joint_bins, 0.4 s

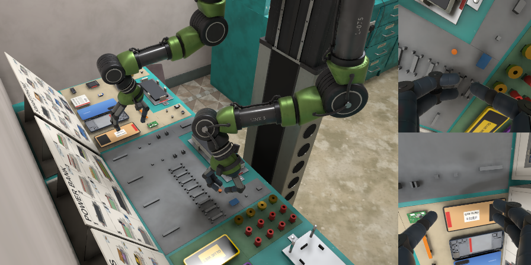R joints 9 -6 89 -5 -114 -10, 376 -273 888, 16 0 -99, 99 1 16, 84, tips 0 -51 146, 12 51 146, -12 51 147. L joints -35 -16 93 -22 -110 -32, 271 141 865, 3 1 -100, -40 92 -1, 14, tips 0 16 130, 12 -15 131, -12 -15 131. Torso joints 833. Base. Camera 695 623 1670, -42 -61 -67, -83 56 2

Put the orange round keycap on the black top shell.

143 146 110 120 128 112 170 128 128 128 128 128 128 128 128 128 106 133 108 121 148 114 28 128 128 128 128 128 128 128 128 128 128 128 128 128
